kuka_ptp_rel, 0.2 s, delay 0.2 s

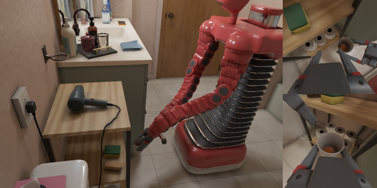R joints -8 9 -13 8 -40 -2 16, 657 177 360, 75 43 -50, 50 -87 0, 66. L joints 44 8 -23 21 -17 -32 -62, 658 251 448, 44 -24 -87, -48 -88 0, 59. Torso joints 349. Camera 847 1102 1370, -18 -83 -53, -98 18 4

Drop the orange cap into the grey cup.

R: GRIP(60.7)
L: PTP_REL {A1 0.18, A2 0.05, A3 0.17, A4 -0.01, A5 0.38, A6 -0.04, A7 -0.15}
